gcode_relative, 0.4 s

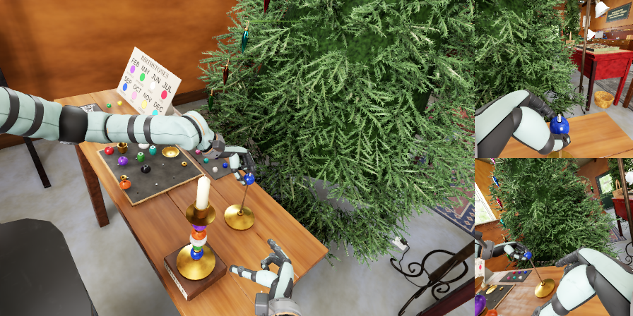R 432 -175 184, 0 93 -37, 100 0 0, 61, tips 13 -11 103, 13 89 104, 5 36 63. L 576 2 170, 11 -66 -75, -99 -17 0, 14, tips 13 -21 104, 13 -57 105, 5 -38 53. Base. Camera 172 -323 662, 56 52 -64, 76 -63 15

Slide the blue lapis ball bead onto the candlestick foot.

T1 G91 G1 X0.0 Y0.0 Z0.0 A0.0 B0.0 C0.0 S60.4
T2 G91 G1 X-0.3 Y-0.4 Z-69.0 A0.0 B0.0 C0.0 S0.0
T2 M100 (thumb) -1.5 0.1 0.5
